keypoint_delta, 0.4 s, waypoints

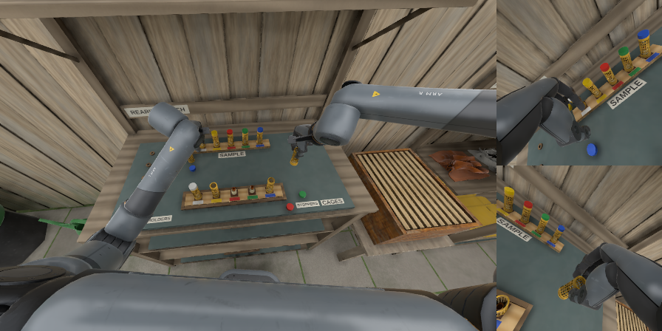R 172 433 391, 0 100 0, -3 0 100, 19, tips 17 27 123, 25 63 125, 6 63 124, -13 42 58. L -191 463 452, 0 100 0, 3 0 -100, 17, tips 17 -23 123, 26 -70 125, 6 -44 75, -13 -40 67. Base. Head 3 53. Camera 622, 0 80 60, 100 0 0

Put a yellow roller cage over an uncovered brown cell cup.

R410490460500500515500500485t501508498i500497499m500496499r500500500 L500501500500499505500499496t500500500i500500500m500500500r500500500 B500500500 E501500
